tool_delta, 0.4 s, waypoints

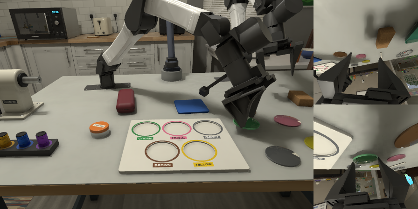R 230 254 461, 44 80 -40, 67 0 75, 64. L 411 193 654, 2 84 -54, 90 -25 -35, 75. Camera 1102, -1 41 91, 100 3 0

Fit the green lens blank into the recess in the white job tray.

R517466440511497514498
